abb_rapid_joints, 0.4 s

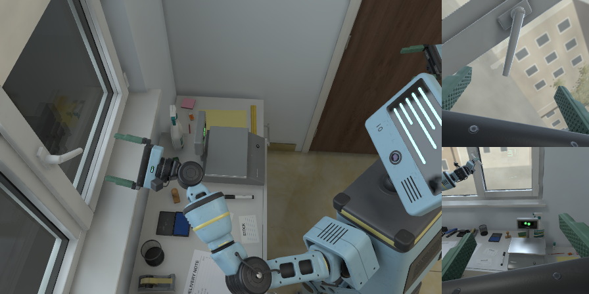R joints 59 73 33 116 -53 75 -8, 298 -350 1443, 59 81 -7, 80 -57 16, 110. L joints -19 118 58 79 -160 52 119, 601 625 1495, 75 63 21, 35 -64 69, 110. Torso joints 468. Camera 17 747 2316, 43 -36 -83, -65 -76 0
T_ROB_R: MoveAbsJ [59.2,72.6,33.5,116.4,-52.8,74.8,-7.7], vmax, fine, tool0;
T_ROB_R: g_MoveTo 110.0;
T_ROB_L: MoveAbsJ [-19.1,117.8,58.2,79.3,-160.5,52.2,118.8], vmax, fine, tool0;
T_ROB_L: g_MoveTo 110.0;
Set_torso [468.1];

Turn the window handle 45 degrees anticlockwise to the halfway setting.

T_ROB_R: MoveAbsJ [59.2,72.7,33.4,116.4,-52.8,74.8,-7.7], vmax, fine, tool0;
T_ROB_L: MoveAbsJ [-16.7,116.4,58.3,83.9,-159.6,55.7,117.3], vmax, fine, tool0;
